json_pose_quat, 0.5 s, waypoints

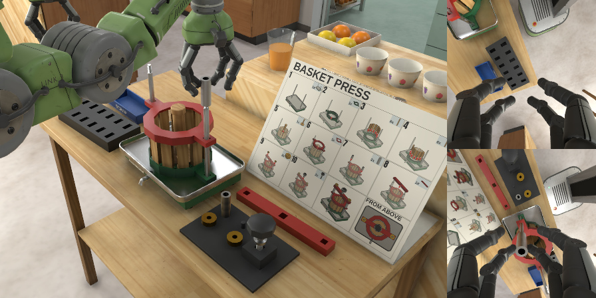R 504 -72 301, 0 0 -100, -93 38 0, 53, tips 19 -35 146, 18 34 147, -18 16 150, -18 -16 150. L 396 387 289, 0 0 -100, -92 39 0, 53, tips 18 34 147, 18 -34 147, -18 -18 147, -18 19 147. Base. Camera -22 -709 728, 54 61 -58, 75 -66 1
{"right": {"position": [0.504, -0.072, 0.301], "rotation": [0.002, -0.559, 0.829, 0.002], "gripper": 0.053, "thumb": [0.019, -0.035, 0.146], "index": [0.018, 0.034, 0.147], "middle": [-0.018, 0.016, 0.150], "ring": [-0.018, -0.016, 0.150]}, "left": {"position": [0.396, 0.387, 0.289], "rotation": [0.002, 0.553, -0.833, -0.001], "gripper": 0.053, "thumb": [0.018, 0.034, 0.147], "index": [0.018, -0.034, 0.147], "middle": [-0.018, -0.018, 0.147], "ring": [-0.018, 0.019, 0.147]}, "base": [0.000, 0.000, 0.000]}

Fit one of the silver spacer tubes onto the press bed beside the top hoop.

{"right": {"position": [0.504, -0.072, 0.250], "rotation": [0.003, -0.559, 0.829, 0.001], "index": [0.018, 0.035, 0.147], "middle": [-0.018, 0.003, 0.145], "ring": [-0.018, -0.002, 0.145]}, "left": {"index": [0.018, -0.035, 0.147], "ring": [-0.018, 0.018, 0.147]}}
